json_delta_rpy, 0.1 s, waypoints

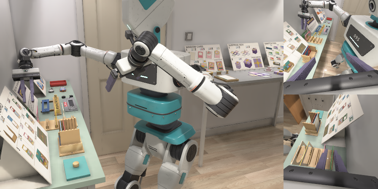R 504 -434 155, 27 55 -79, 90 -44 0, 26. L 339 94 320, -28 -70 -65, -96 19 22, 128. Base. Camera 986 794 579, -70 -65 -31, -68 73 1

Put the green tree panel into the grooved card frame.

{"right": {"position": {"x": 4.2, "y": -25.7, "z": -0.8}, "rotation": {"roll": -1.4, "pitch": 0.5, "yaw": -0.1}}}
